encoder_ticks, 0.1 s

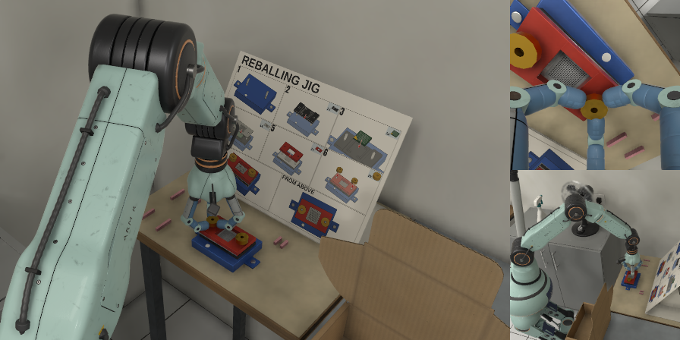R joints -5 40 87 -2 43 -77, 542 52 840, 1 -1 -100, 11 99 0, 20, tips 0 -18 131, 16 8 132, -15 10 132. Torso joints 255. Camera -254 -265 1608, 77 23 -59, 31 -95 4
1987,2506,3041,2029,2540,1168,20,0,-18,131,16,8,132,-15,10,132,255

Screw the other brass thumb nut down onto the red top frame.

1988,2506,3038,2028,2546,1458,5,0,-15,130,9,6,128,-10,5,129,255
